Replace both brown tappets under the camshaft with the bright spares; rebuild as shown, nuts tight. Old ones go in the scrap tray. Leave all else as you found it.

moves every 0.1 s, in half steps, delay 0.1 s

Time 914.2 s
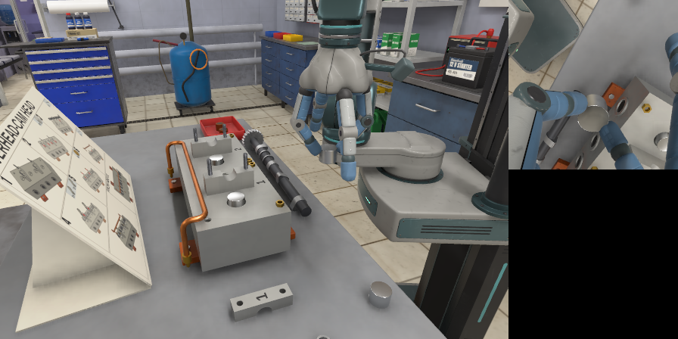C528 R529554376500600500400500490025t500479657i597500656m500523657r400500655e558490442

R418492577500478500500
R415498581502476500500
R415500579502476500500
R415500579500476500500
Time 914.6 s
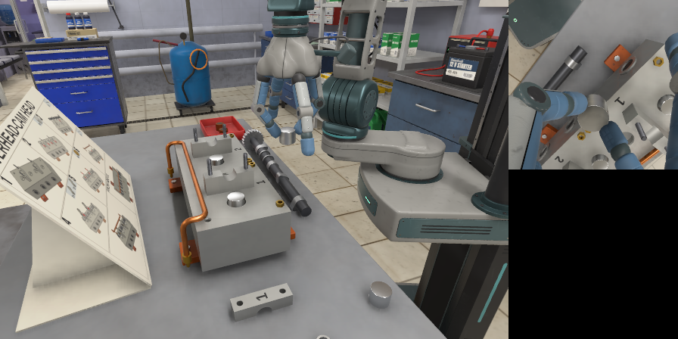C528 R514552391500600500403500476025t500479657i597500656m500523657r402500656e560489446

R413500581500476502500
R413500581500476502500
R415500579502476502500
R415500579502476502500
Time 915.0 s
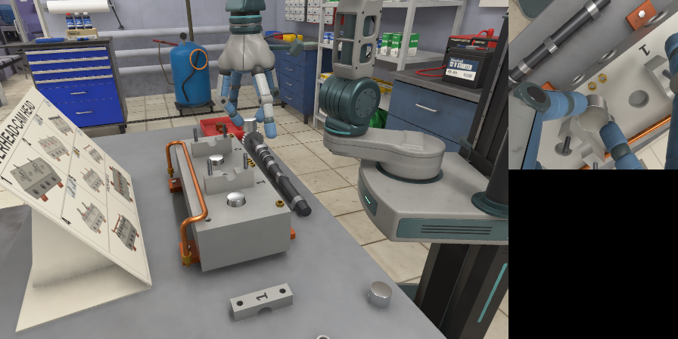C528 R494552410501600499410501457025t500479657i597500656m500523657r403500656e557489446

R416500577500478502500
R422500571500480502500
R433508560500484502500
R445520549500488502500
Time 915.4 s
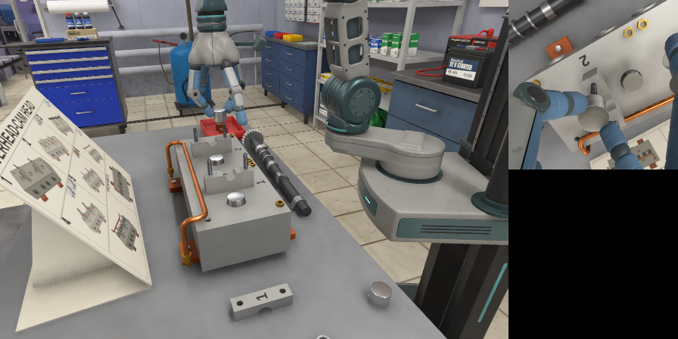C528 R477552426501600500418500443025t500479657i597500656m500523657r403500656e547490446

R458542537500492502500
R473568522502496502500
R486574509m500478488
R496560502
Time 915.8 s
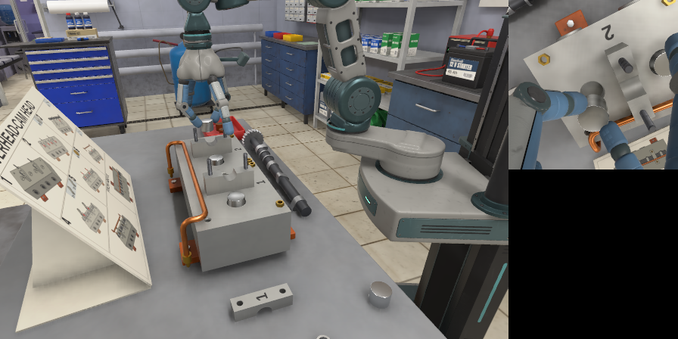C528 R469563433501600500421501438025t500479657i597500656m500523657r403500656e539492447

R500536500
R502514498
hold
hold
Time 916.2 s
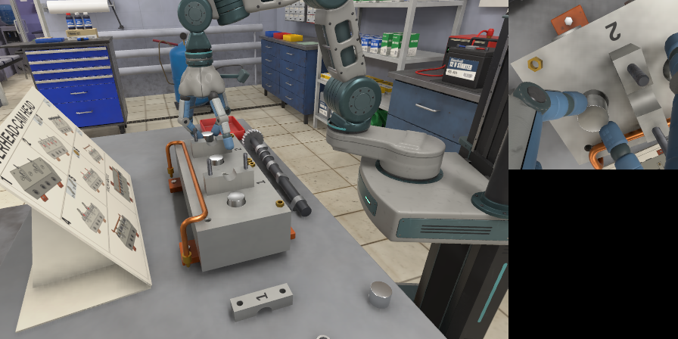C528 R469570433500600500421500438025t500479657i597500656m500522657r403500656e538493447

hold
R500500500
R500502500
R500506500
R500508500
R500508500
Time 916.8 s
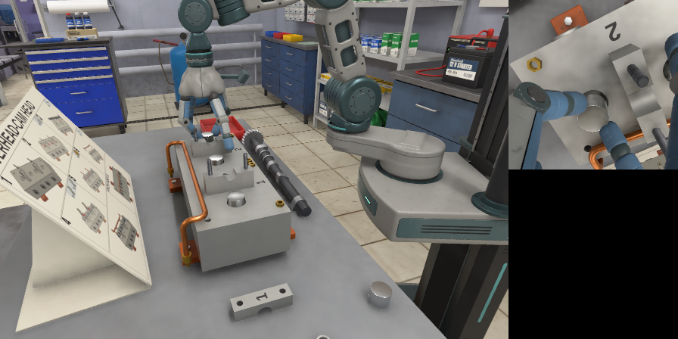C528 R469570433500600500421500439025t500479657i597500656m500522657r403500656e538493447

R500508500
R500510500
R500510500
R500508500
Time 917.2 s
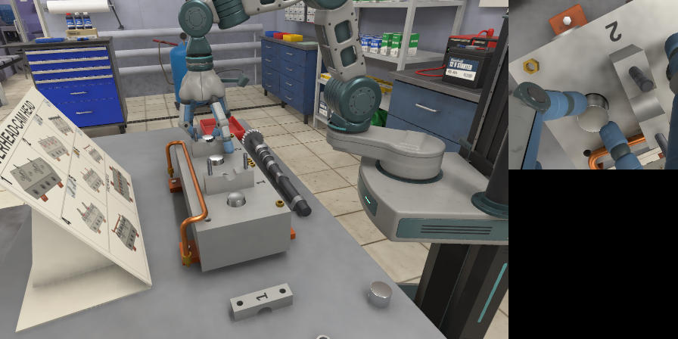C528 R469573433500600500421500438025t500479657i597500656m500522657r403500656e538493447

R500508500
R500508500
R500506500
hold
